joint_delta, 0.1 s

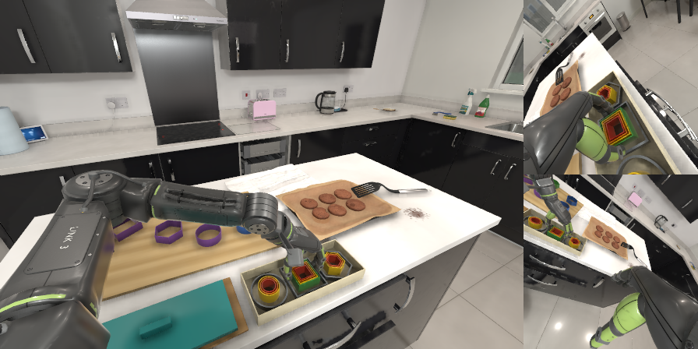R joints 84 55 -42 106 -88 96 -170, 449 -231 1198, 0 0 -100, 76 65 0, 96, tips 15 -12 123, 21 106 124, 4 106 125, -13 107 122, -28 104 102. L joints 97 56 -102 117 70 -50 34, 471 155 984, 0 0 -100, -82 58 0, 60, tips 15 -10 124, 23 -84 126, 7 -85 125, -10 -43 56, -22 -42 51. Torso joints 441. Base. Camera 101 47 1439, 76 46 -46, 52 -86 0

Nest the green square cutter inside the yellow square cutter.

Rt500500500 L501499500500501499500505t500504500i500496500m500496500r500501502l500500500 B500500500
